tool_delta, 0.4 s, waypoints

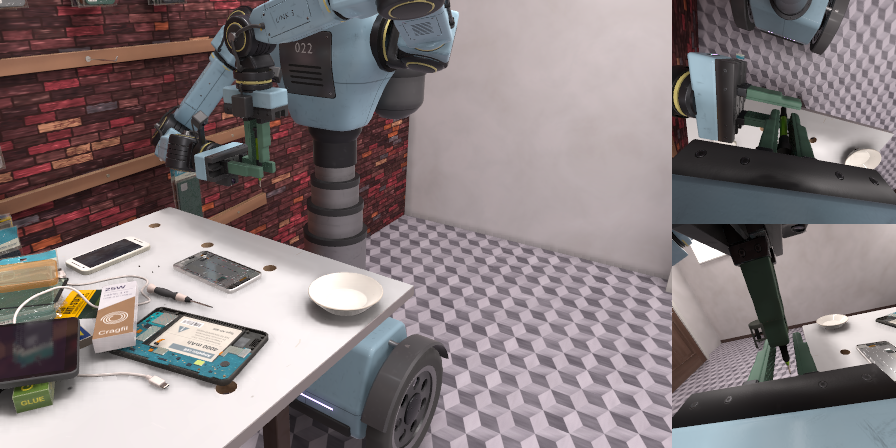R -137 307 980, 84 0 -54, -54 1 -84, 25. L -144 280 985, 0 100 1, 84 0 -54, 14. Camera 427, 0 39 92, 100 0 0

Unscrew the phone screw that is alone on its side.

R500500500500500500503 L499510499500500500486
